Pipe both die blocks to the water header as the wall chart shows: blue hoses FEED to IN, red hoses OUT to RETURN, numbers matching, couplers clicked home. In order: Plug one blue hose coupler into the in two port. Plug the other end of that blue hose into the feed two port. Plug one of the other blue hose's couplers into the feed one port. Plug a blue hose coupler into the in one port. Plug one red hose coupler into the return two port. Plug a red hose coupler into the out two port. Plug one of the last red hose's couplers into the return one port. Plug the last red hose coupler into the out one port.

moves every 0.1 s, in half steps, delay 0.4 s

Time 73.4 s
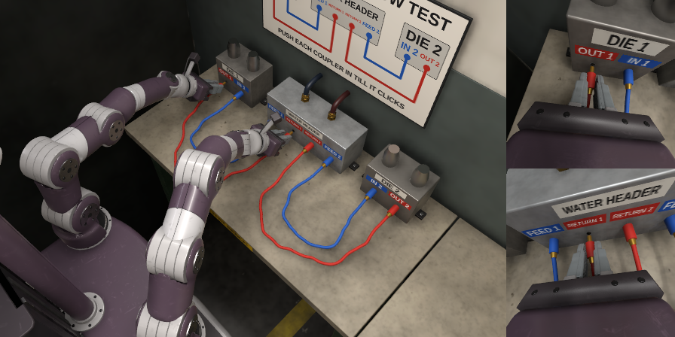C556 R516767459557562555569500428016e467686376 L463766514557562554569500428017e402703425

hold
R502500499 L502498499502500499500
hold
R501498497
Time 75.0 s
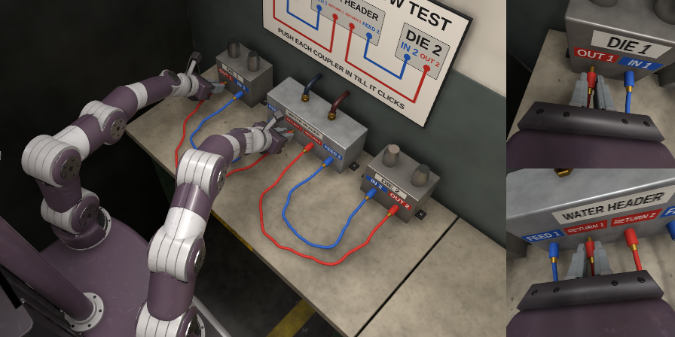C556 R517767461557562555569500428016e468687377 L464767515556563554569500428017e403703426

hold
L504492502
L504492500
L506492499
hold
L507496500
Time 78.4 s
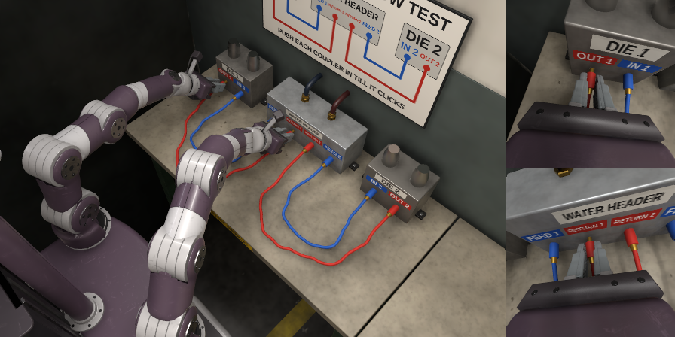C556 R517767461557562555569500428016e468687377 L465766516556562555570500428016e404703427

L505498501
L507496503
hold
L504496500
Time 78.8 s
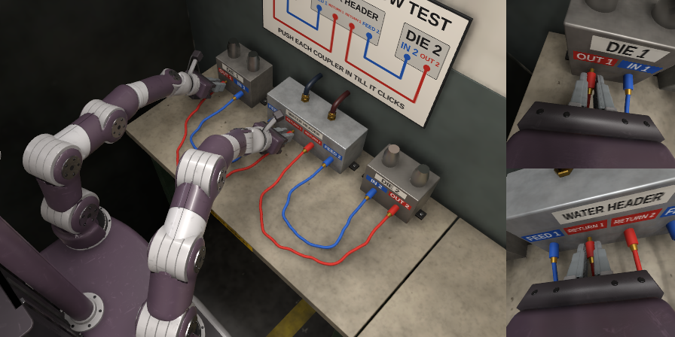C556 R517767461557562555569500428016e468687377 L465766516556562554569500428016e404703427

L505496501
hold
L505498501
L507498503
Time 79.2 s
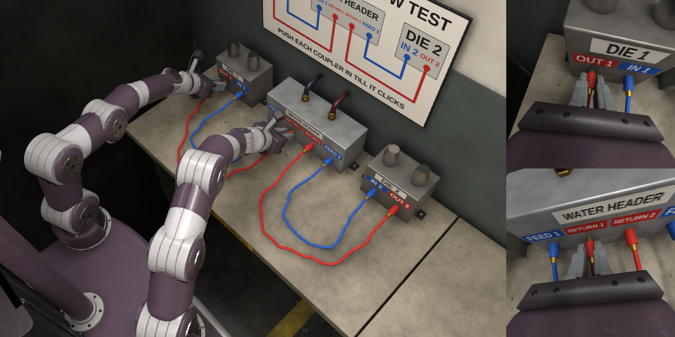C556 R517767461557562555569500428016e468687377 L466766516557562554569500427016e404703428

L508498502500500500500
hold
L509498504
hold
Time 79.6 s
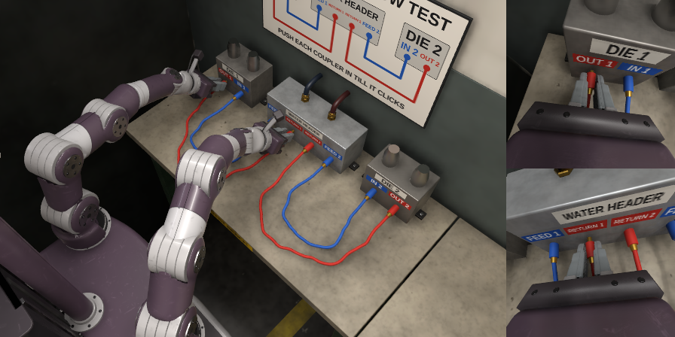C556 R517767461557562555569500428016e468687377 L466766517557562554569500427017e404703428

L507498503500502500500
hold
L502498499502498499500
L502498499502498499500
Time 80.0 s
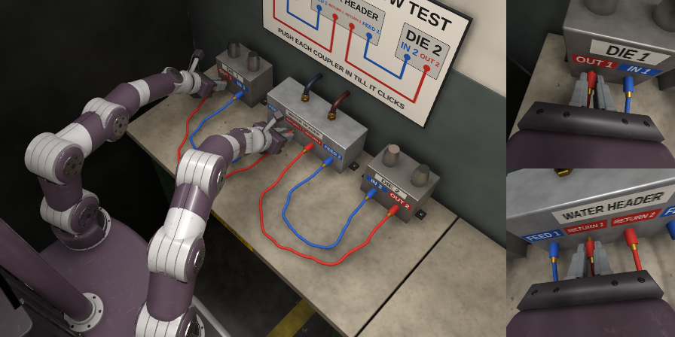C556 R517767461557562555569500428016e468687377 L466766517556563554569500428016e405703429

hold
hold
hold
R507498503 L505498501
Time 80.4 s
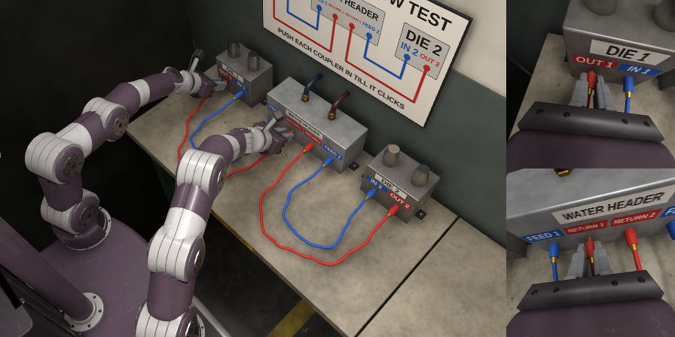C556 R517767461556562555569501428016e468687377 L466766517556563554569500428016e405703428

R512498509 L510498505
R517498513 L512498509
R519498516 L516498511
R521498515 L518498515
R524498521 L521500515
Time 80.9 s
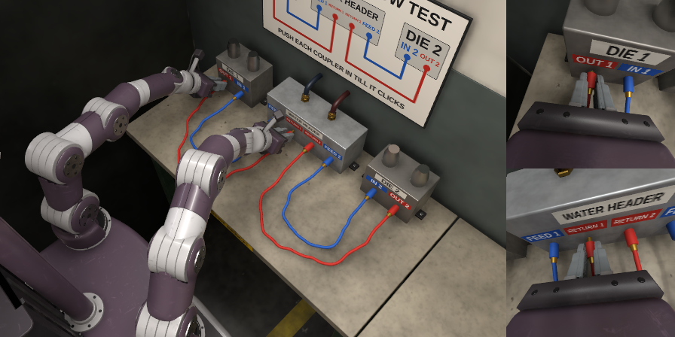C556 R518767461556562555569501428016e468688378 L466766517556563554569500428017e405703429

L519500516
L513498511
R511500507 L508498505
R505500501 L502498499
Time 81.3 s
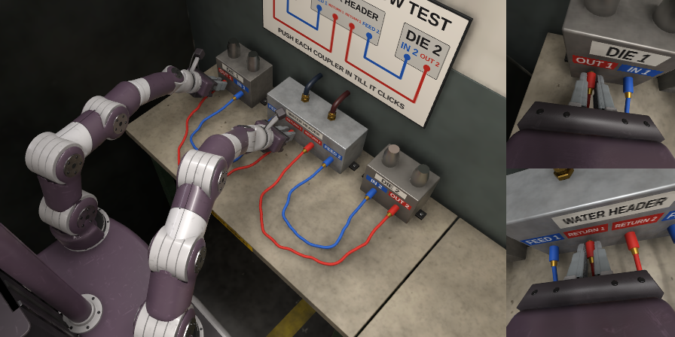C556 R519767462556563554569500428016e469689379 L466766517556564553569500428017e406702430

R500500496 L499498494
R498500492 L495498491
R498500492 L495498491
L495498491
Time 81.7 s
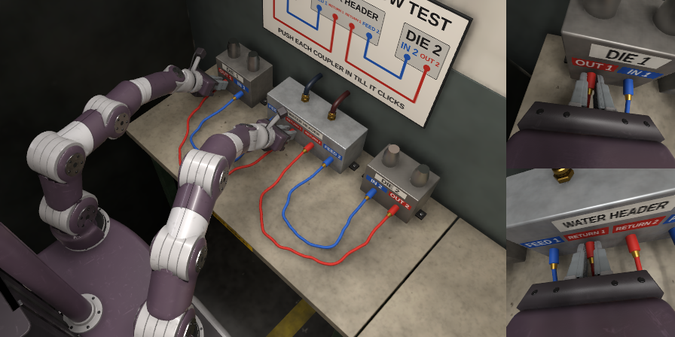C556 R519767463556563554569500428016e469689379 L467766518556563553569500428016e406702430

hold
hold
R500498496500500500519 L499498494498500501519
R501496497 L501498497
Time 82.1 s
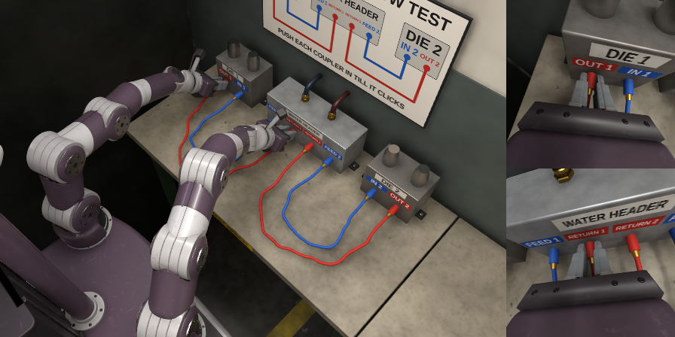C556 R519767463557561555569501428016e469688378 L467766518557562554569500428016e405703429

L501498497
hold
hold
hold
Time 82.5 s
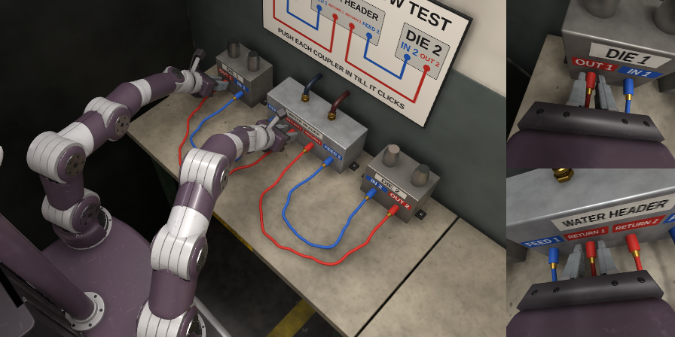C556 R519767463557561555569501428035e468688378 L467766517557562554569500428034e405703429

R499498498
hold
hold
hold
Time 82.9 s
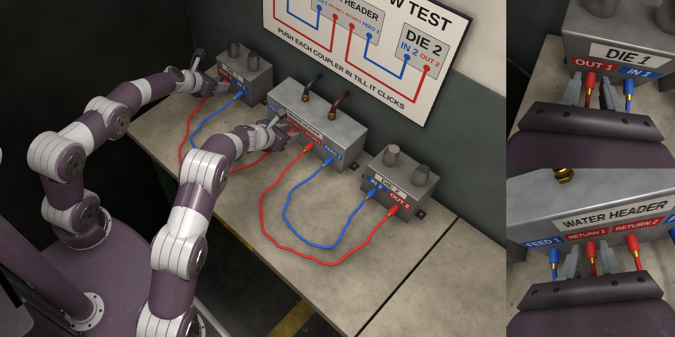C556 R519766463557562555569501428035e468688378 L467766517556563554569500428035e405703429

R490474483 L489472486502500499500
R482450466500502500505 L478448471502500499505
R487442443498506501500 L474438457
R499448421497510502505 L475446447499500503509
R509456410496512505500 L479454442498500504500
R513462406496514505506 L483458440496500505505
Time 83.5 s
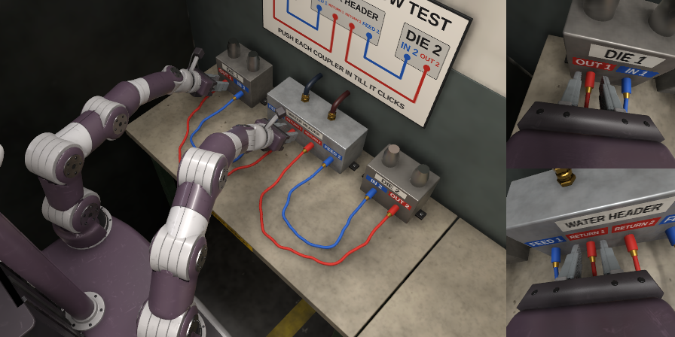C556 R518763462557562555569501428037e468687377 L466763516557562554569500428035e404701428

R514462403496516505500 L482458439
R513460401496516505505e495476468 L480456440496502505505e480442456
R513458401498516504500e489454434 L479456438496502505500
R512462407498514504500 L481462441496500505500
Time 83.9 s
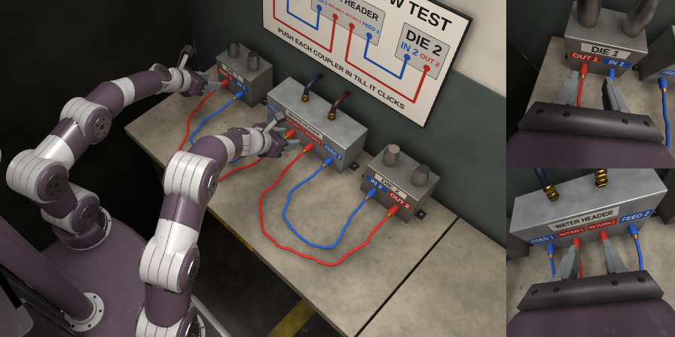C556 R518752445559564550564501423051e465674366 L460752505556563554569500428051e399690418

R506478440 L489476462
R504494479
hold
hold
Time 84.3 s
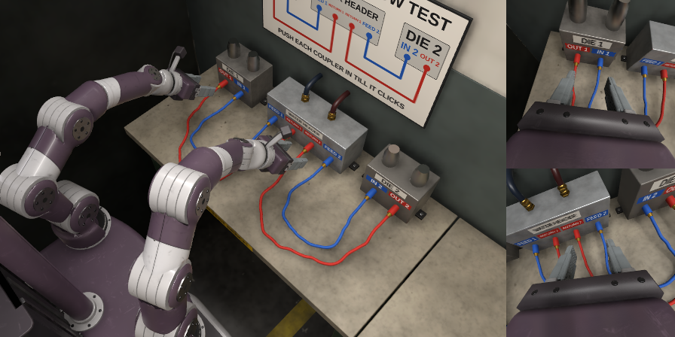C556 R521743425562566542555501417056e463663352 L456743492554566552569501428056e395678407

hold
hold
R497496495 L497496495
R497496495
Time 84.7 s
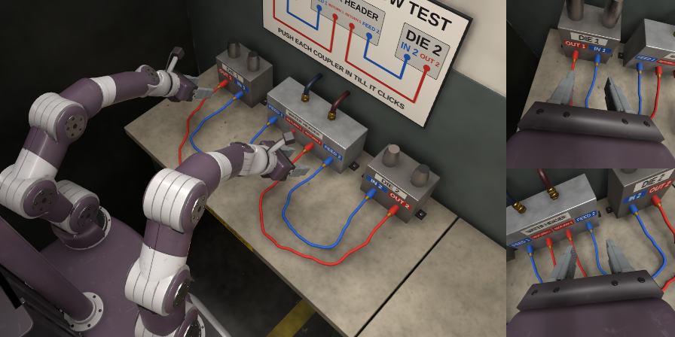C556 R522742420563567540553500415056e462660347 L456741489553567552569501428056e394673404

L498498497
hold
hold
L499496498
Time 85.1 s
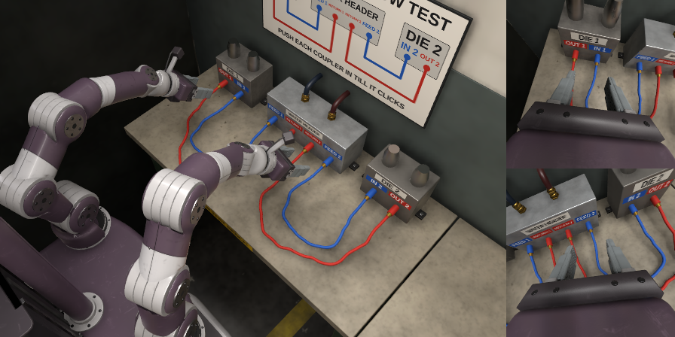C556 R522742419563567540553500415056e462660347 L455741489553567552569501428056e394672404

hold
hold
hold
hold
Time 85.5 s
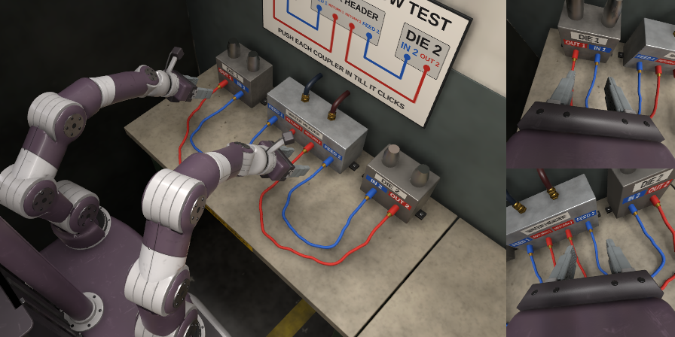C556 R522742419563567539553500415056e462660347 L455741488553567552569501428056e394672404

hold
hold
hold
hold
